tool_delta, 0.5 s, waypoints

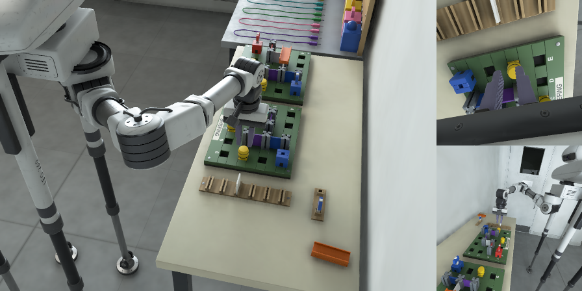R 72 880 955, 0 100 0, -97 0 23, 20. Base. Camera 1807, 0 69 73, 100 0 0

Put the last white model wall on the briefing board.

R591497526500501498500 B501500500
